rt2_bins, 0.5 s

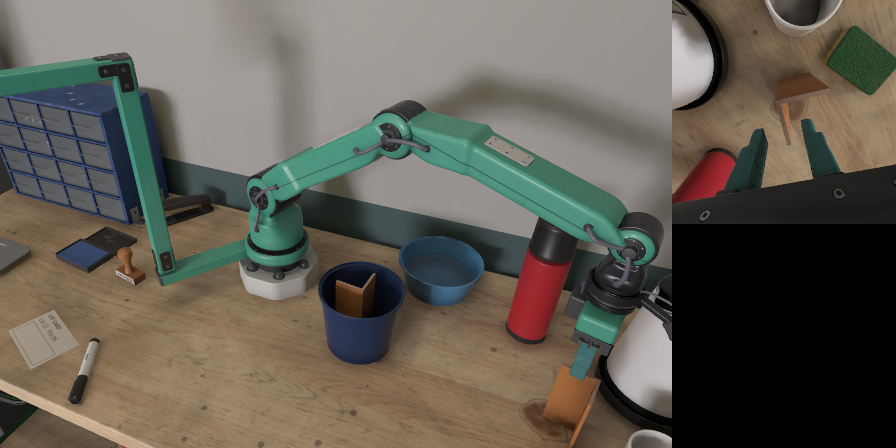R 574 215 148, 0 0 -100, 34 -94 0, 36. Camera 792 -363 712, -70 45 -55, 53 85 1

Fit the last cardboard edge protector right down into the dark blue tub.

0 129 128 100 127 128 130 172
